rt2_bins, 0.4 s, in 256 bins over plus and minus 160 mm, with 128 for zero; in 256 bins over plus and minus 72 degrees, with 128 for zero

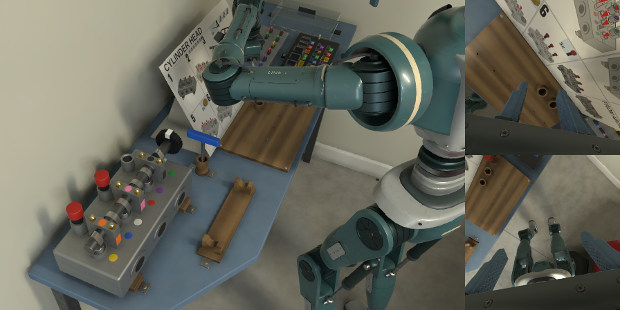R 342 -85 416, 0 0 -100, 0 -100 0, 110. L 510 229 159, 0 0 -100, 98 -18 0, 43. Base. Camera -415 815 942, 59 -37 -72, -47 -88 7

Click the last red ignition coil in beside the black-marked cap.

0 128 128 128 128 128 128 0 160 59 121 128 128 128 154 128 128 128
